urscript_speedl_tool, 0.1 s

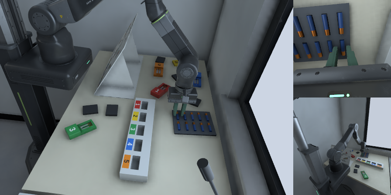R 171 645 683, 0 100 0, -100 0 1, 20. Base. Camera 675, 3 64 77, 100 -5 0

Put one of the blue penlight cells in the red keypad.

speedl(in_tool([0.005, 0.005, 0.038, 0.00, 0.00, 0.00]), a=5)
rq_move(208)
set_base([0.000, 0.000, 0.00])
